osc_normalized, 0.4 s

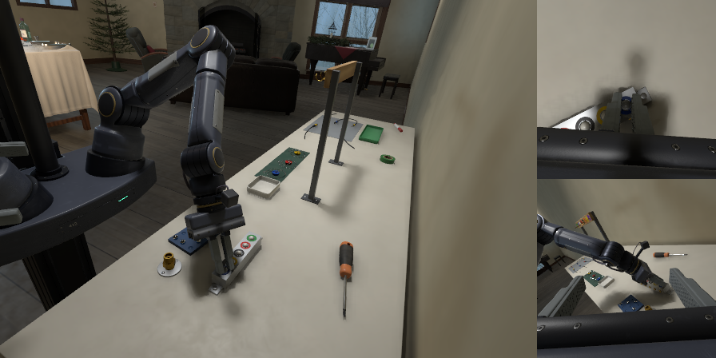R 362 -218 279, 57 82 -7, 75 -55 -36, 110. L 566 -11 44, 44 -27 -86, -52 -85 0, 12. Camera 797 -365 493, -34 80 -49, 89 44 9

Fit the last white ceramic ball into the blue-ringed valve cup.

[0.000, 0.000, 0.000, 0.000, 0.000, 0.000, -1.00, 0.000, 0.002, 0.000, 0.000, 0.000, 0.000, 0.52]
